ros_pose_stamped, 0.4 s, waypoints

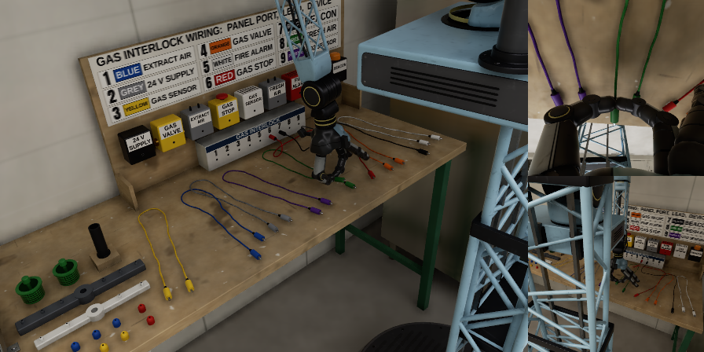R 438 -34 45, -9 -7 -99, 4 -100 7, 0, tips 0 -12 158, 30 125 157, 0 8 160, -30 126 155. Base. Camera -261 834 757, 65 -55 -53, -69 -72 -9
pose: {position: {x: 0.4384, y: -0.0338, z: 0.0451}, orientation: {x: 0.998, y: 0.020, z: -0.045, w: 0.035}}
gripper: {position: 0.0000}
thumb: {thumb_x: 0.0000, thumb_y: -0.0125, thumb_z: 0.1578}
index: {index_x: 0.0303, index_y: 0.1246, index_z: 0.1568}
middle: {middle_x: 0.0000, middle_y: 0.0083, middle_z: 0.1603}
ring: {ring_x: -0.0303, ring_y: 0.1265, ring_z: 0.1553}
base: {forward: 0.0000, left: 0.0000, turn_left: 0.000}

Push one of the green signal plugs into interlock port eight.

pose: {position: {x: 0.4409, y: -0.0361, z: 0.0540}, orientation: {x: 0.996, y: 0.065, z: -0.044, w: 0.043}}
thumb: {thumb_x: 0.0000, thumb_y: -0.0056, thumb_z: 0.1538}
index: {index_x: 0.0303, index_y: 0.1264, index_z: 0.1554}
middle: {middle_x: 0.0000, middle_y: -0.0037, middle_z: 0.1532}
base: {forward: 0.0000, left: 0.0000, turn_left: 0.001}
